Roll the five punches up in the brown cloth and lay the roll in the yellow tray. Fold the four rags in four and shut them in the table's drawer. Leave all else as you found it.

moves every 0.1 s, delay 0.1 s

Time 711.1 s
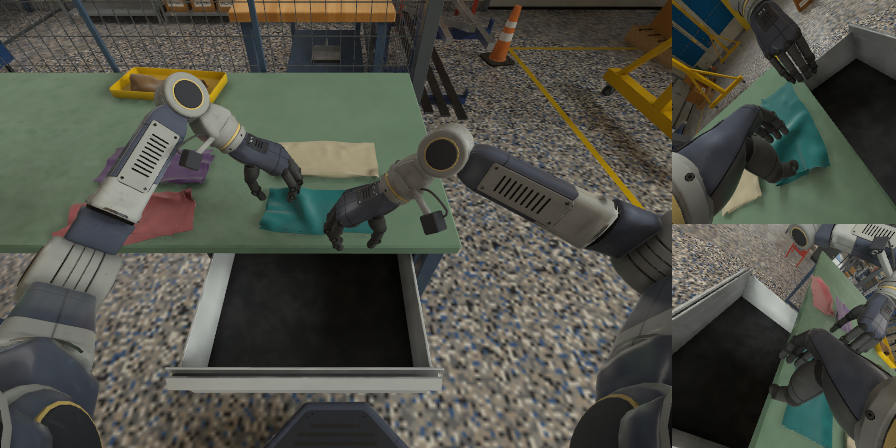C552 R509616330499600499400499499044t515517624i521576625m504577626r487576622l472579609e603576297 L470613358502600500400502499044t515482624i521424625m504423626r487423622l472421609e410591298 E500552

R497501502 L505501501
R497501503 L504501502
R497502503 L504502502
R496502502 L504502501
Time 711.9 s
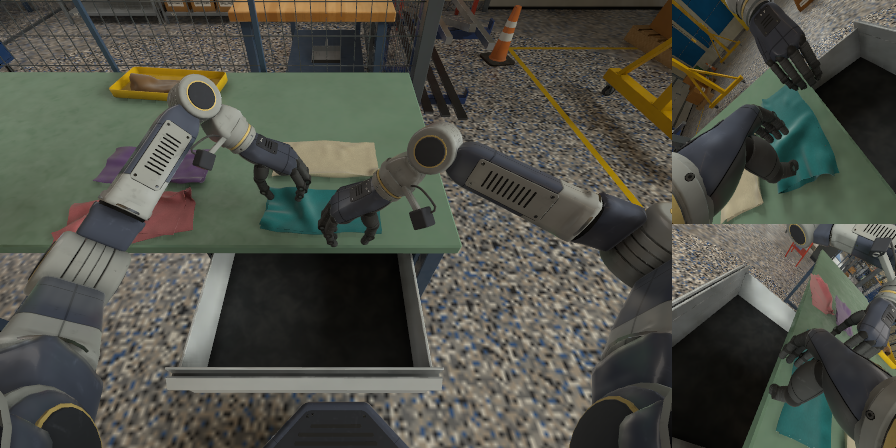C552 R507617333499600499400499499044t515517624i521576625m504577626r487576622l472579609e600575299 L474615360502600500400502499044t515482624i521424625m504423626r487423622l472421609e413590300 E500552

R496501502 L504501502
R496501502 L504501501
R497501502 L505502501
R497501503 L505502502
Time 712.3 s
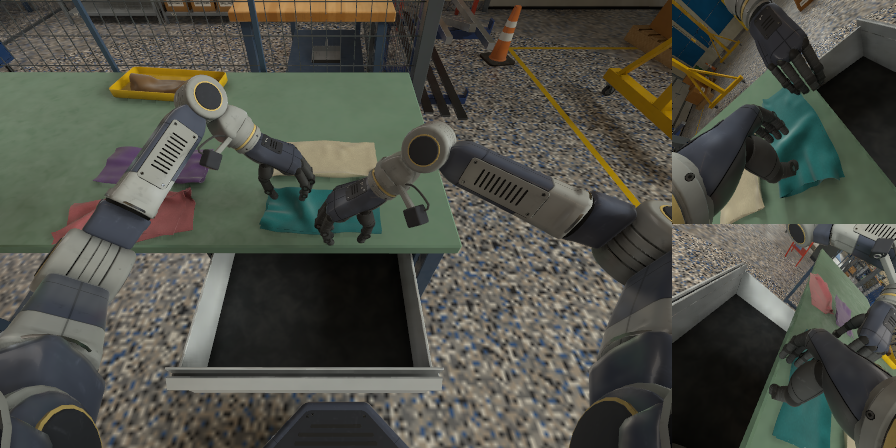C552 R505618335499600499400499499044t515517624i521576625m504577626r487576622l472579609e598575301 L476616361502600500400502499044t515482624i521424625m504423626r487423622l472421609e414590301 E500552

R497501503 L504502502
R497501502 L504501501
R496501502 L505501501
R496501502 L505502501e502496503
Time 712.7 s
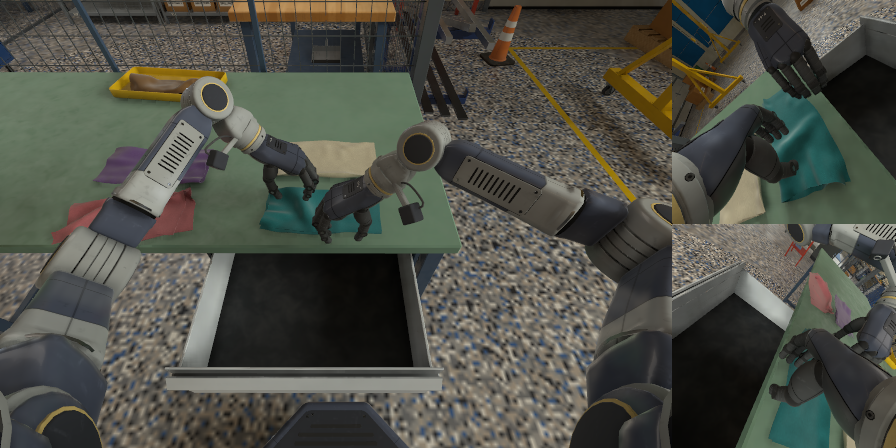C552 R503619337499600499400499499044t515517624i521576625m504577626r487576622l472579609e597576302 L478617362502600500400502499044t515482624i521424625m504423626r487423622l472421609e416590302 E500552

R497501503 L504502501
R497501502 L504501502
R497501502 L504501502
R497501503 L504502501
